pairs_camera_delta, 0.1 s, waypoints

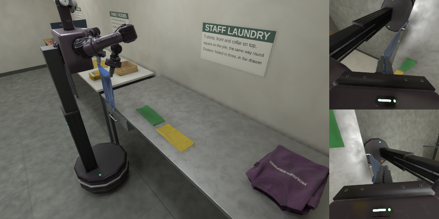R -417 -265 1454, -29 91 30, -76 -2 -65, 2. L -579 -402 1646, 2 100 -6, 76 2 65, 2. Base. Camera 1693, -4 -84 -54

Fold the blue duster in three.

R: position x=-24 y=+10 z=-15 rotation rx=-2.3 ry=-1.8 rz=+3.0 grip=+2 | L: position x=-22 y=+10 z=-14 rotation rx=-2.3 ry=-1.5 rz=+3.4 grip=+2 | base forward=+0 left=+1 turn_left=+0.0
